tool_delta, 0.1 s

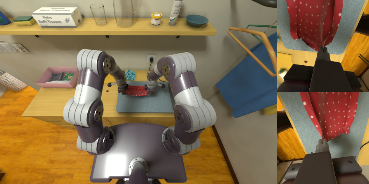R 93 663 406, 1 100 1, -1 -1 100, 3. L -121 663 412, 0 100 0, -7 0 -100, 2. Base. Head 0 57. Camera 1675, 0 84 54, 100 0 0

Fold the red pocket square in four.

R497510474500500500499 L503495473499500497501 B500500500
